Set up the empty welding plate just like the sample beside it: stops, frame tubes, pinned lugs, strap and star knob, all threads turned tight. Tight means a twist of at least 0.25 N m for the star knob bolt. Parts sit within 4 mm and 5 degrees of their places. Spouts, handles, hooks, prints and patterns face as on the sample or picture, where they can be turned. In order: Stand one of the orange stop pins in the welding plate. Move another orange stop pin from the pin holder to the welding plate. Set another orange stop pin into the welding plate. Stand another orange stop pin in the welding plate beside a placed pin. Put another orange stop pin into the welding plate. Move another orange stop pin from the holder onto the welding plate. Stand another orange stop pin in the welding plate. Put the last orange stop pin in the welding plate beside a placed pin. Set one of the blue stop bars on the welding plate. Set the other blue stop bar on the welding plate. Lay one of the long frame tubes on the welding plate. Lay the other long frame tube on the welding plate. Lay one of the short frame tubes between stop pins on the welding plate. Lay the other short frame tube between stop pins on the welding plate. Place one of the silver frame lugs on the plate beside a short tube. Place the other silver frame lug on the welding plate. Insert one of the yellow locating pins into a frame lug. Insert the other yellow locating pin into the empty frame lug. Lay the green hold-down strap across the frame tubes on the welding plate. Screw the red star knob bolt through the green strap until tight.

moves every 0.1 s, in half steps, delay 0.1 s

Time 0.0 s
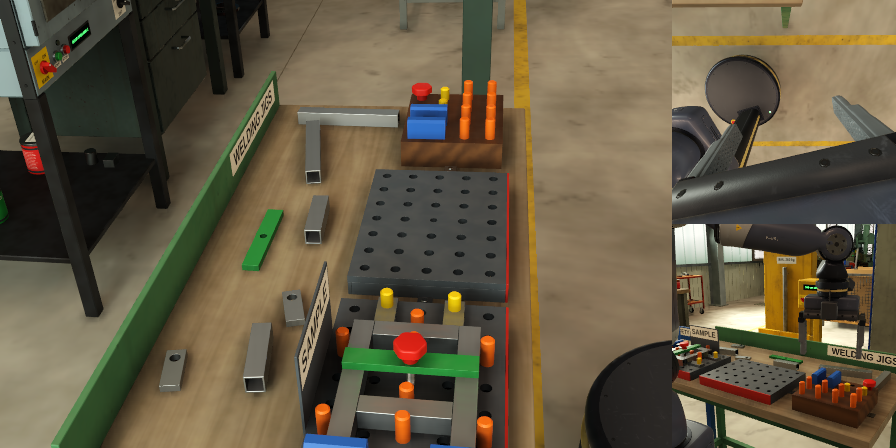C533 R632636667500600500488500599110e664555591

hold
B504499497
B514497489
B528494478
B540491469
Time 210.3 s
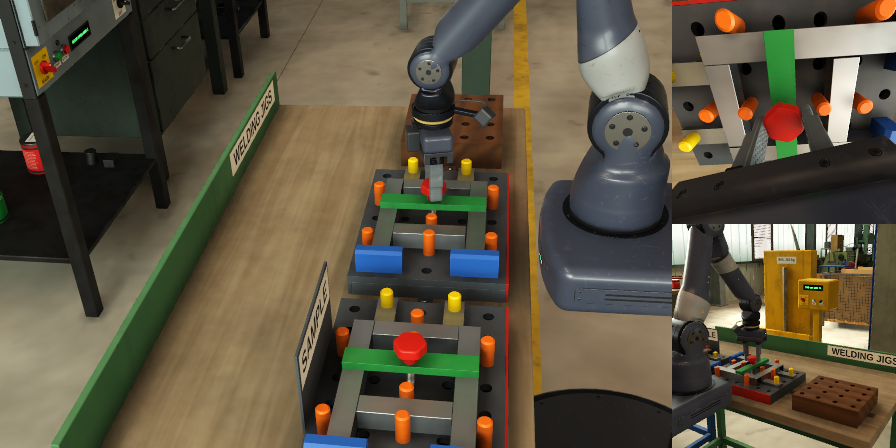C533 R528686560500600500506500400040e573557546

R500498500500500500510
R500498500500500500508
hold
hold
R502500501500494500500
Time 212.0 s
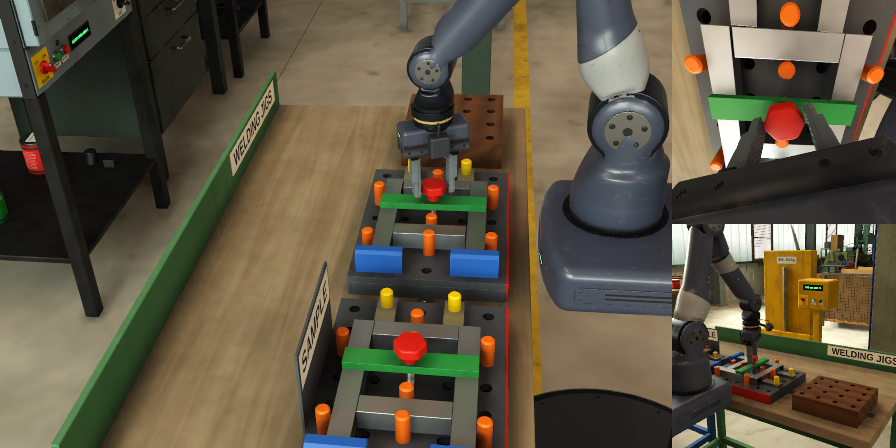C533 R528686559500600500593500537048e574556546

R500500500500402500500
R500498500500400500500
R502498501500400500500
R502500501498400499500
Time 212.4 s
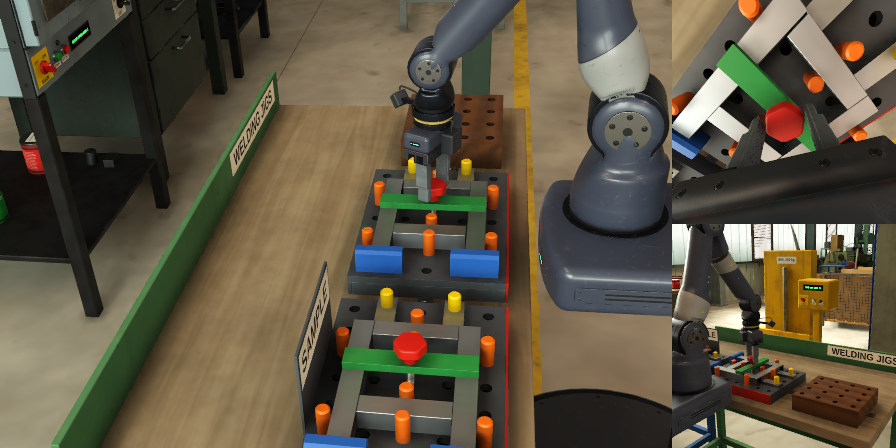C533 R528686559500600500542500591048e574556546

R502500501498400499500
R500500500500400500500
R500500500500400500500
R502500501500400500500
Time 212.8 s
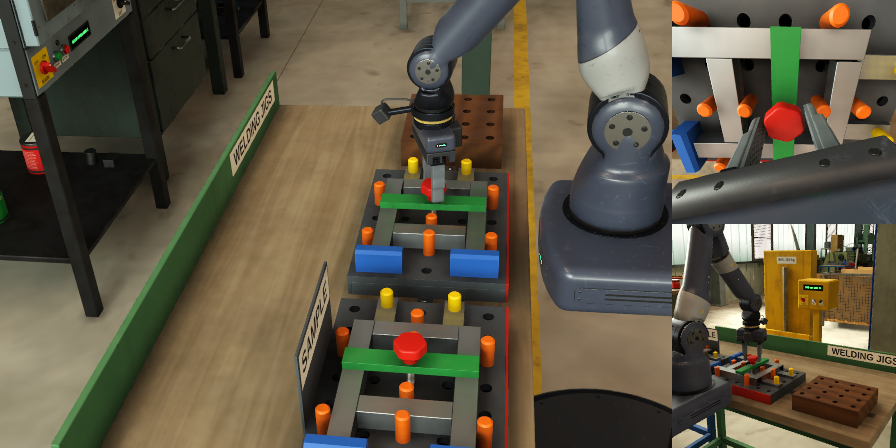C533 R528686559500600500477500597048e573557546

R502498501500400500500
R502498501500400500500
R500500500500400500500
R500500500500400500500
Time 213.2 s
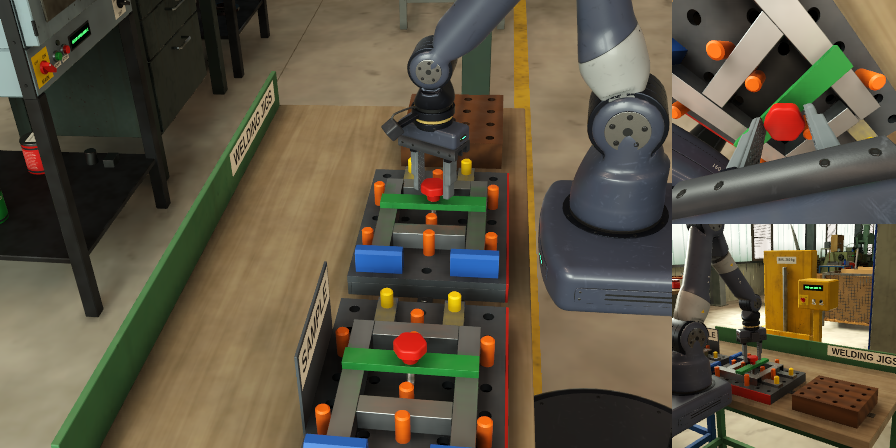C533 R528686559500600500416500554048e574556546

R502500501498398499500
R502500501498402499500
R500500500499406502500
R500498500499418502500
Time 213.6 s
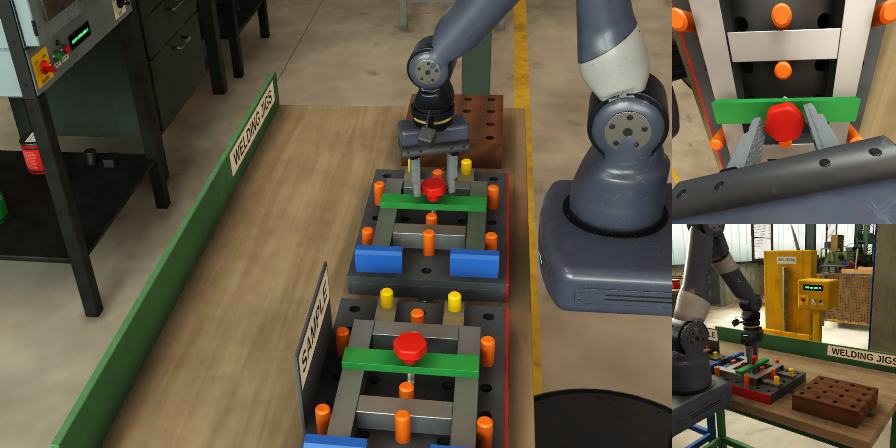C533 R528686559500600500404501473048e573557546

R502498501500452500500
R501500503500484500500
R500500500
R500500500500500500482
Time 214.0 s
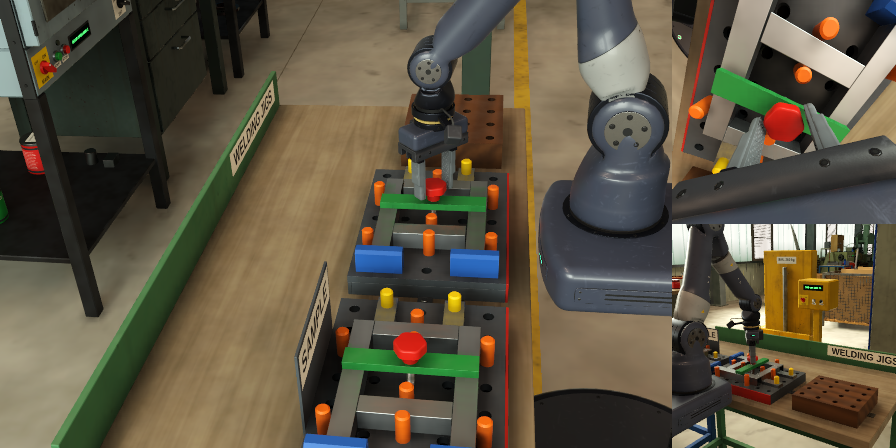C533 R528686560500600500417500445048e573557546

hold
hold
hold
hold
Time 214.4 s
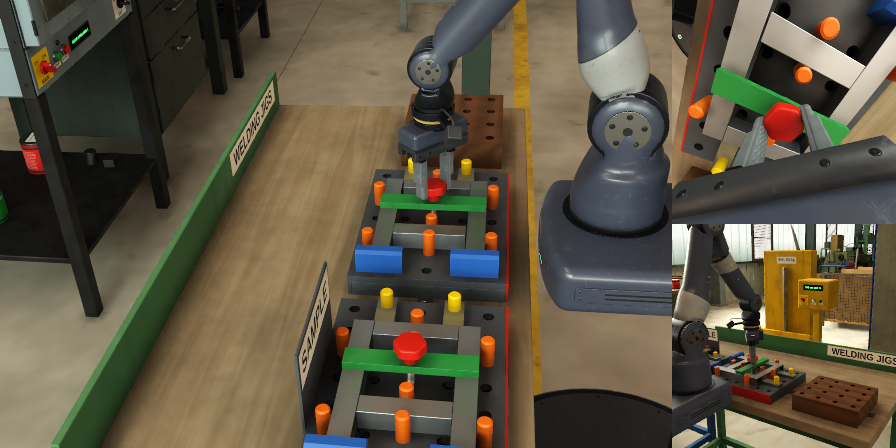C533 R528686559500600500417500445040e573557546

hold
R500500500500536500500
R500500500500574500500
R500500500500590500500
R500500500500596500500
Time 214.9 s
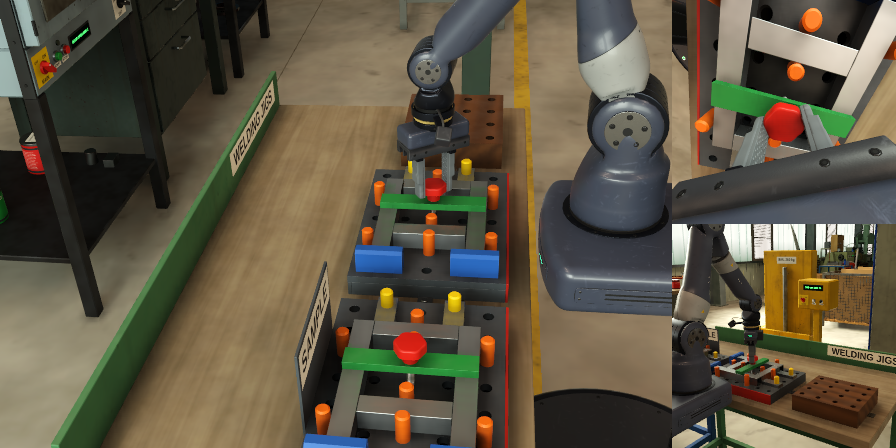C533 R528686559500600500405500469040e573557546

R500500500500600500500
R502500501500600500500
R502500501500602500500
R502500501501600498500
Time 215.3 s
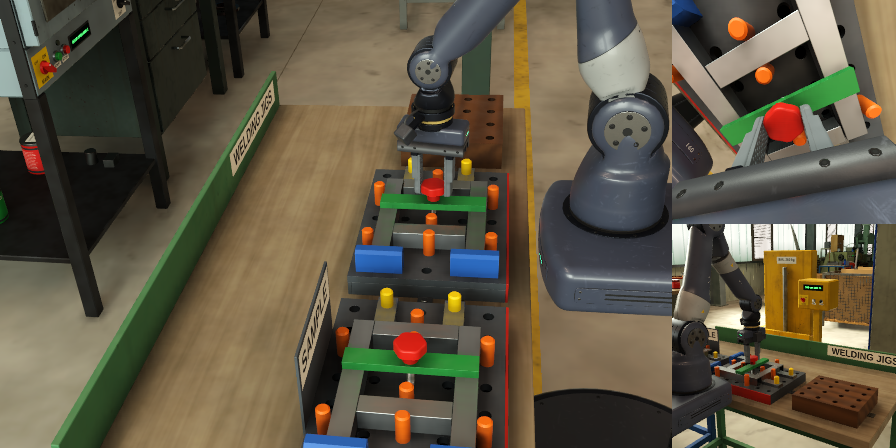C533 R528686559500600500409500542040e573557547

R502500501501600498500
R502500501500602500500
R502500501500600500500
R502500501500600500500
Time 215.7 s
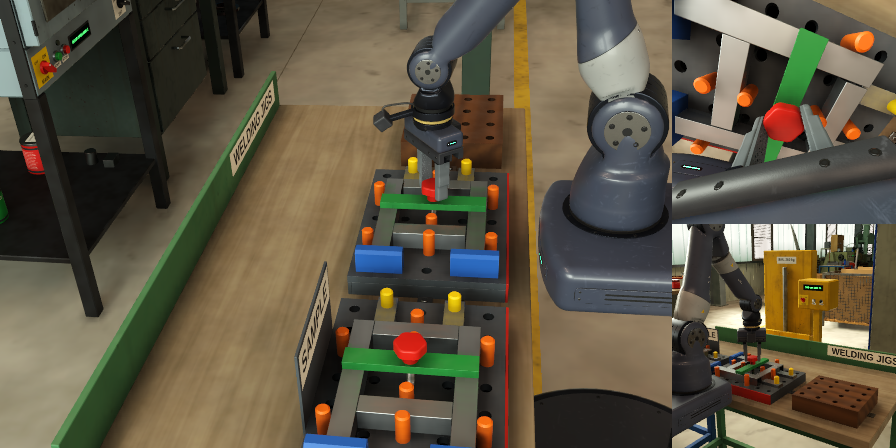C533 R528686560500600500473500596040e573557547

R502500501501600498500
R500500500501600498500
R501500498503600499500
R501500498503600499500
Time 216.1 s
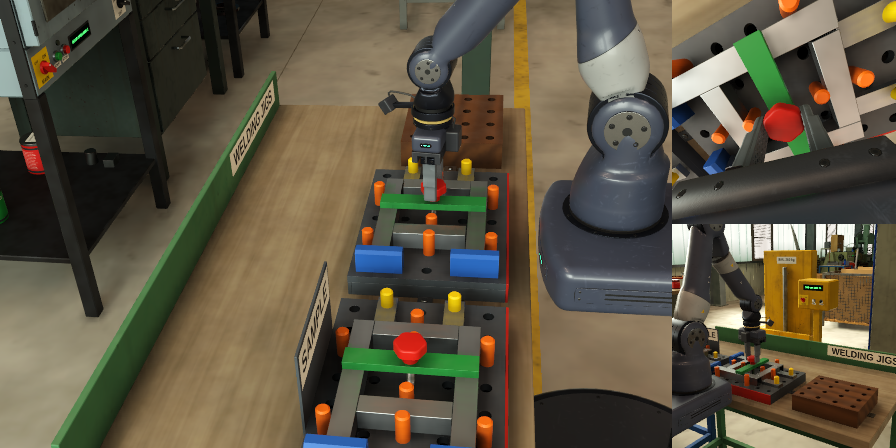C533 R528686560500600499547501588040e573557547

R501500498501600498500
R500500500501602498500
R500500500501600498500
R501500498501600498500
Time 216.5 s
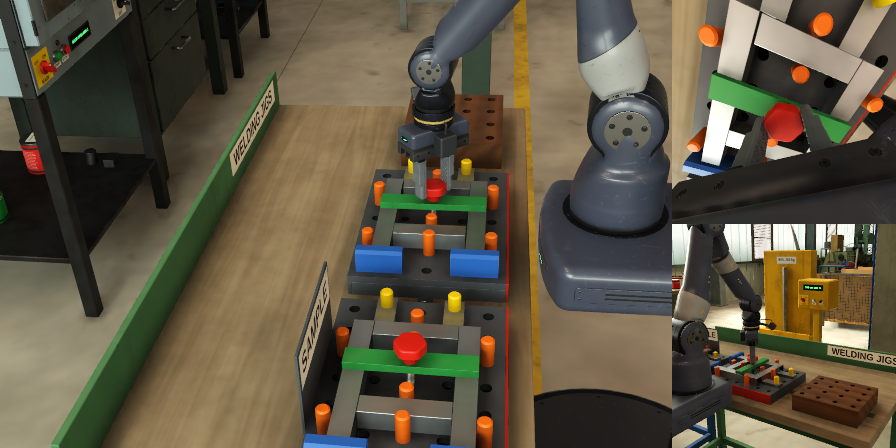C533 R528686560499600500592501540040e573557547

R501500498501600498500
R501500498499600497500
R501500498499600497500
R501500498498600499500
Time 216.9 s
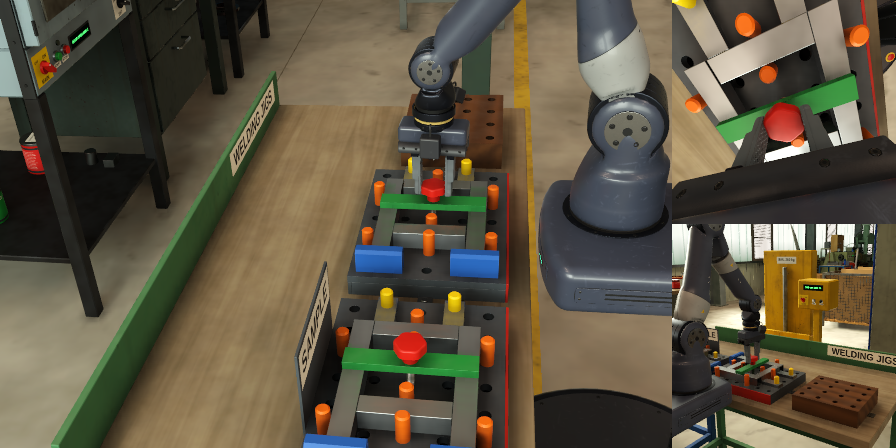C533 R528686560499600500590501457040e573557546

R500500500498602499500
R500500500498600499500
R500500500498594499500
R500500500498582499500
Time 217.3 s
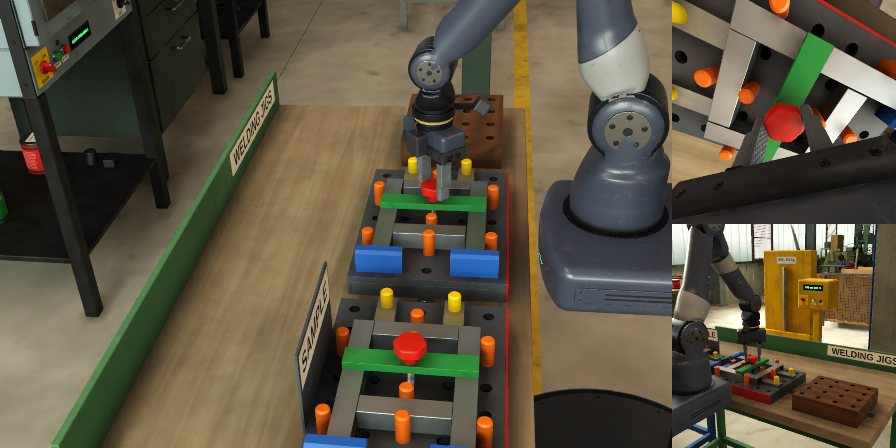C533 R528686560500600501536501407040e573557546

R500500500498550499500
R500500500498518499500
hold
hold
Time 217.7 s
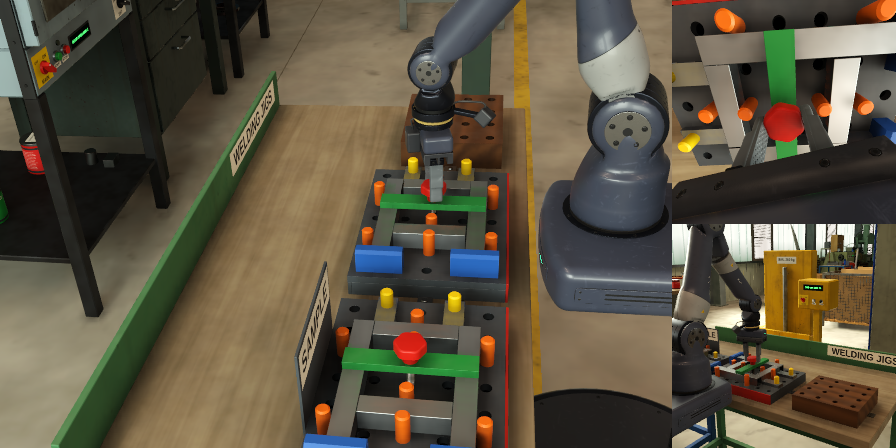C533 R528686560500600500506500400040e573557546

R500498500500500500510
R500498500500500500508
hold
hold
